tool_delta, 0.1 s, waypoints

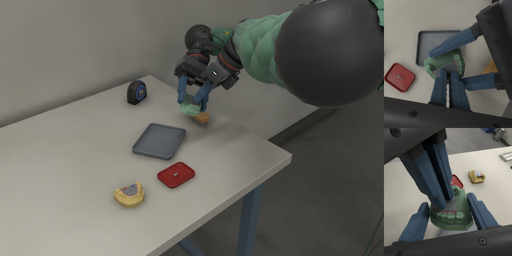R 8 503 867, -10 52 -85, -82 -52 -23, 60. L 25 484 863, -56 83 9, 45 21 87, 6. Camera 629, 1 56 83, 100 -2 0

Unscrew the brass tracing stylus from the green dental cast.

R500500500499500501490 L501500500500500499494
